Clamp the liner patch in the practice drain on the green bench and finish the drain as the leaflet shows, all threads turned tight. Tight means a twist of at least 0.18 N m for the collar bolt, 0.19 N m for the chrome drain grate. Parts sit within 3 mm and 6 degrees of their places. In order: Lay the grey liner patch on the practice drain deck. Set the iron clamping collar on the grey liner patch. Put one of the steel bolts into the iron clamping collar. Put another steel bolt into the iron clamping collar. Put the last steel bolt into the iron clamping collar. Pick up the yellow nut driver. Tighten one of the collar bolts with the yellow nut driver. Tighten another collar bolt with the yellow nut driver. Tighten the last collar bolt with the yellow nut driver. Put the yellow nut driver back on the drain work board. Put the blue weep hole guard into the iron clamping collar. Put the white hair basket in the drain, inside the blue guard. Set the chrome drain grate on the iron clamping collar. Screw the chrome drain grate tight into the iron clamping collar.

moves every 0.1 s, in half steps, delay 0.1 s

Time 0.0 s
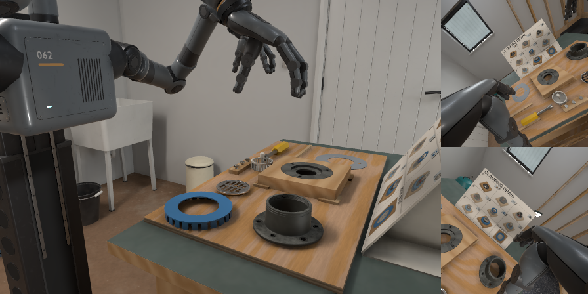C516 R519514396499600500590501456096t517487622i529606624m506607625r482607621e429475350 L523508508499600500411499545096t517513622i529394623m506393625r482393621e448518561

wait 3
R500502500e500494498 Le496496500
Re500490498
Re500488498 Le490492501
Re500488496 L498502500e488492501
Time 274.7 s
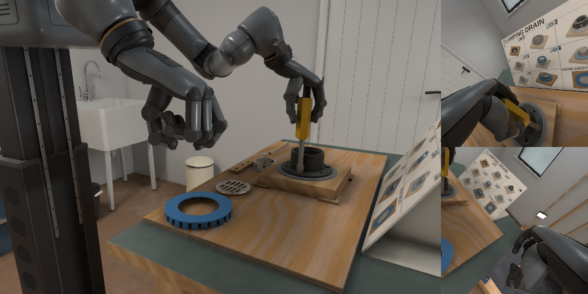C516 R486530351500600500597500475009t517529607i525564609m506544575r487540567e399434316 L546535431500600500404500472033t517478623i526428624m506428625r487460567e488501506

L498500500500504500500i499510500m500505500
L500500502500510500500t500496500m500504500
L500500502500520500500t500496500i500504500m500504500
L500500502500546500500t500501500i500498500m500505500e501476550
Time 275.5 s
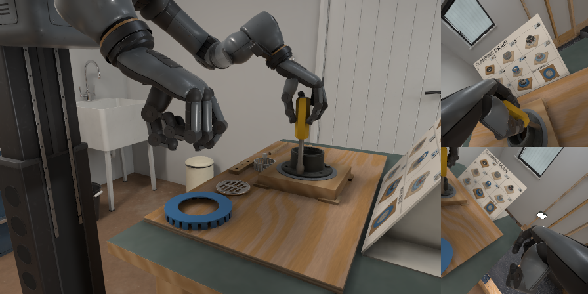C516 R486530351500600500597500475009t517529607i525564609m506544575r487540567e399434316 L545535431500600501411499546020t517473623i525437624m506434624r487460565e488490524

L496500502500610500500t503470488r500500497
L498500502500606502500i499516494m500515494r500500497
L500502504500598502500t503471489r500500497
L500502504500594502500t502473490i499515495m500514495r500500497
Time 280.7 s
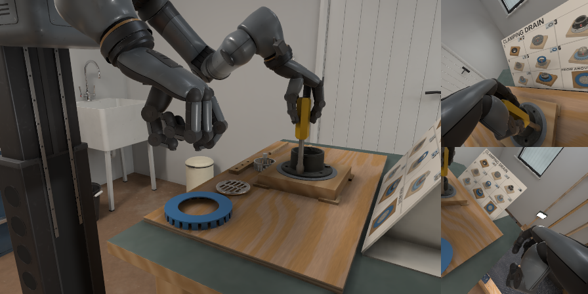C516 R486530351500600500597500475009t517529607i525564609m506544575r487540567e399434316 L546535430501600500402501478024t517474624i525434625m506433625r487460567e486503506

L498502500502592500500t501488497i500506498m500506497r500500499e500460588
L496502502502608500500t502476492i499510496m500511495r500500497
L496500504500612500500t503470488i499514495m500515493
L496500502500612500500t502471488r500500497
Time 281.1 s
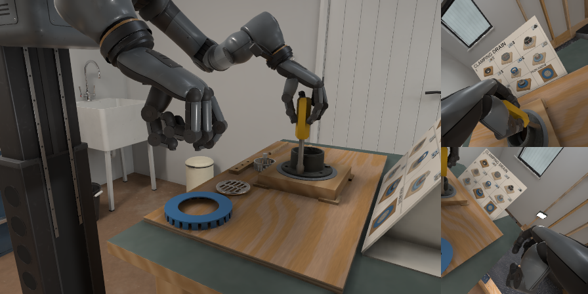C516 R486530351500600500597500475009t517529607i525564609m506544575r487540567e399434316 L545535431500600501408500539020t518472623i525437624m506434624r487460565e486496520

L496500500500612500500t502470488i499515495m500517493r500500497
L498502500500606502500t502471489r500500497
L498502504502600502500t502473490i499514496r500500497
L498502504502600502500t502474491i499512496m500516494r500500497
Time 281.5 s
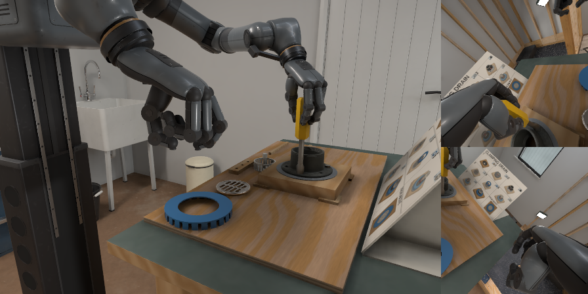C516 R486530351500600500597500475009t517529607i525564609m506544575r487540567e399434316 L545535431501600501472499596019t517471623i525437624m506434624r487460561e493478529

L500502504500600502500t502475491i499511496m500515494
L500500502500604502500t502477492m500514495r500499498
L498500502500610502500t502478493i499510497m500513495r500499498
L500500502502612502500i499509497
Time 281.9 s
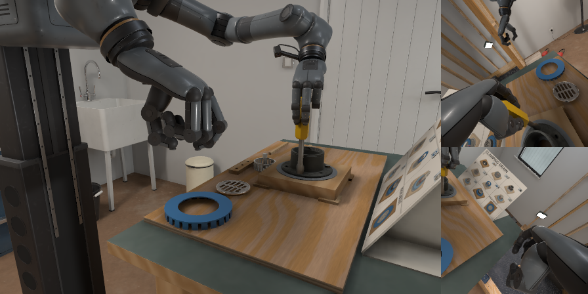C516 R486530351500600500597500475009t517529607i525564609m506544575r487540567e399434316 L545535432501600500545499589019t517471623i525438624m506434624r487459558e501476517

L500500502502612502500r500499499
L500500500502612502500t502479493
L502500500502612500500
L502498500502588500500
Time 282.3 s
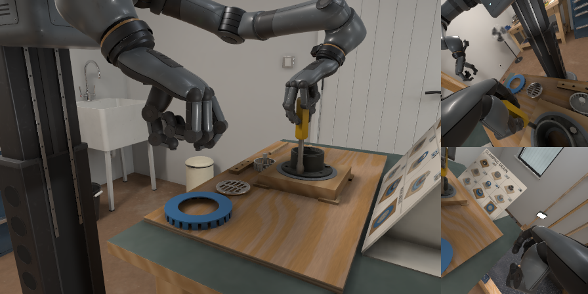C516 R486530351500600500597500475009t517529607i525564609m506544575r487540567e399434316 L545535432501600499596500528019t517471623i525437624m506434624r487458557e508474496

L500498500504544500500
Lt501478493r500499499
hold
hold
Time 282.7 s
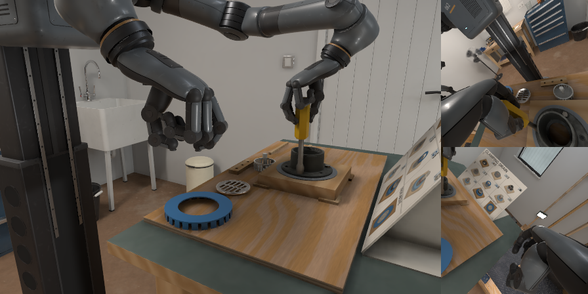C516 R486530351500600500597500475009t517529607i525564609m506544575r487540567e399434316 L546535432500600500600500509019t517471623i525437624m506434625r486457556e509473490

hold
L498500500500498500500t501483495i499507498m500510496
L498500500500496500500t500494499i500502500m500504499
L498500500500492500500t500501500i500499500m500499500
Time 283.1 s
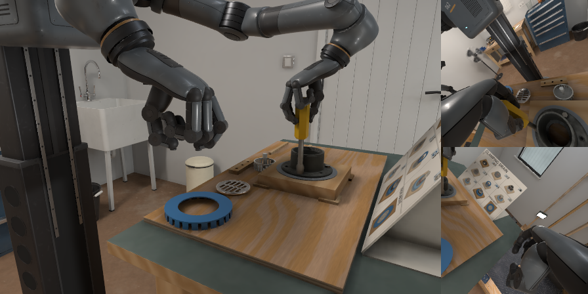C516 R486530351500600500597500475009t517529607i525564609m506544575r487540567e399434316 L545535432501600500600499510019t517472623i525437624m506434625r486457556e509473491

L500500500500486502500t500501500i500499500m500499500
L500500502500472502500t500501500i500498500m500498500
L500500502498456500500t500502500i500497500m500498500e496502542
L498500500498430500500t500504500i501494500m500496500r500501502
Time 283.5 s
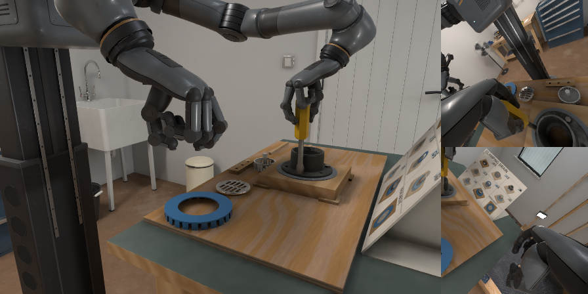C516 R486530351500600500597500475009t517529607i525564609m506544575r487540567e399434316 L545535432500600500595500530025t516474623i525435624m506431625r486457556e508474496

L496500500498408500500r500501505
L496500500498398500500i500496500r500501506
L496498500498394500500m500500499r500501505e463504597
L498498498498394500500r500501505
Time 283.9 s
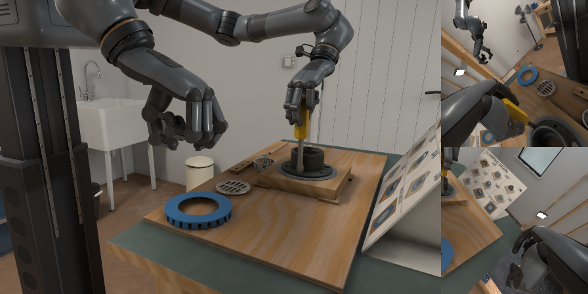C516 R486530351500600500597500475009t517529607i525564609m506544575r487540567e399434316 L545535432500600501551499586032t516478623i526429624m506428625r487458562e502476515

L498500498498394500500i500499500r500501504
L498502496498396500500r500501503e456508566
L499500494498400500500e448546541
L500498496496400498500r500500501e446568521
